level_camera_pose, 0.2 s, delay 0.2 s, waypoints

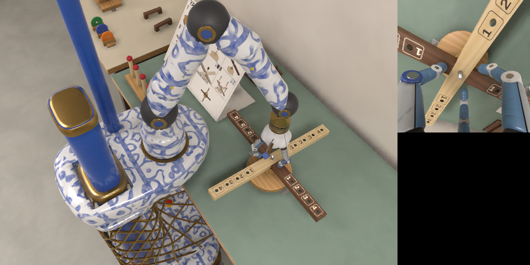R 219 1000 632, 0 100 -1, -53 1 85, 66, tips 0 -45 147, 34 20 146, -33 20 146. Base. Camera 1103, -2 81 59, 100 2 0
R555750408500600499447501585066t500500500i500500500m500500500 B500500500

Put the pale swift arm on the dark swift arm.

R555746408500600500447500585064t500504500
